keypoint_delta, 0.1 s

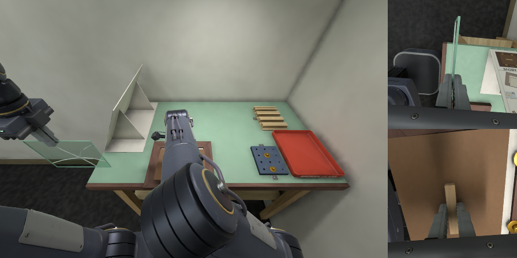R -53 534 325, 0 100 -7, 1 7 100, 14. L -434 340 275, 0 100 0, 0 0 100, 2. Base. Head 0 46. Camera 1451, 0 72 70, 100 0 0

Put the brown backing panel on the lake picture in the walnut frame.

R497507507500500515500498488 L500499500500501495500501504 B500500500 E501500
